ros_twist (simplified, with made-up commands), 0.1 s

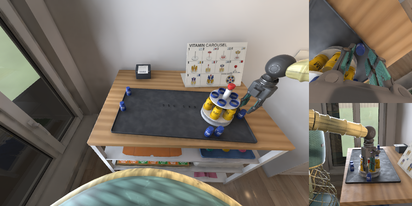R 689 -323 900, 0 0 -100, -75 -67 0, 38. Camera 128 22 1372, 67 20 -71, 29 -96 0

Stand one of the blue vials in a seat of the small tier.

twist: {linear: {x: 0.010, y: 0.008, z: -0.086}, angular: {x: 0.00, y: 0.00, z: 0.00}}
gripper: {position: 0.038}
